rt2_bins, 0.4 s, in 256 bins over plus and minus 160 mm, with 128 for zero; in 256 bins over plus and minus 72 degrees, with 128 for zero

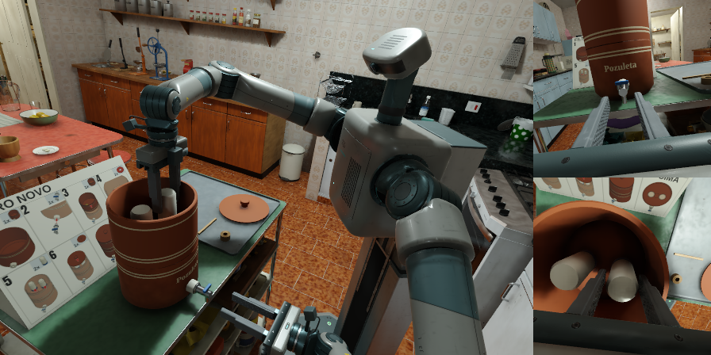R 613 26 1107, 0 0 -100, -49 -87 0, 57. L 437 185 901, 85 -52 1, -52 -85 0, 44. Base. Camera 473 695 1543, -15 -87 -46, -99 12 10

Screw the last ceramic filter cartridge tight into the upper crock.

0 128 128 128 128 128 128 222 128 128 128 128 128 128 167 128 128 128
